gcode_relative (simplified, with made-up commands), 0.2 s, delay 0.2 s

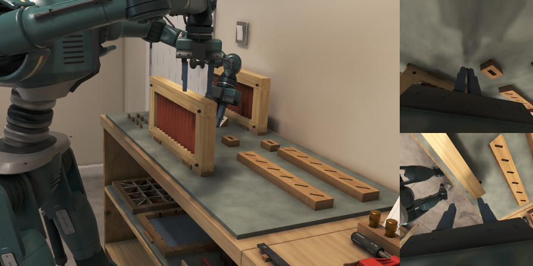R 391 90 252, 0 -1 -100, 98 21 0, 50. L 384 447 66, -16 -39 -90, 92 -40 1, 7. Base. Camera 640 -1123 484, -18 94 -27, 98 20 4

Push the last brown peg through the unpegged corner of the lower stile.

T2 G91 G1 X-44.5 Y6.8 Z-4.6 A0.0 B-0.1 C-10.7 S0.3
